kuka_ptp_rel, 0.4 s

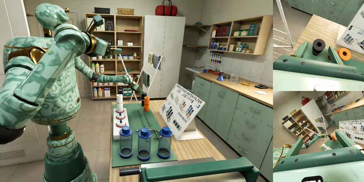R joints 16 61 26 130 -76 68 -18, 357 -246 588, 45 89 -7, 82 -44 -36, 110. L joints 31 33 -27 78 29 -60 -129, 627 375 156, 74 17 -65, 20 -98 -3, 69. Torso joints 466. Base. Camera 397 -893 608, 13 94 -33, 99 -13 2

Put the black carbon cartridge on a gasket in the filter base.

R: PTP_REL {A1 -0.26, A2 -0.15, A3 0.23, A4 0.13, A5 -0.08, A6 0.08, A7 -0.05}
L: PTP_REL {A1 3.08, A2 -3.47, A3 -1.77, A4 -11.35, A5 -2.88, A6 8.61, A7 -4.26}
SET_torso({t1 0.8})
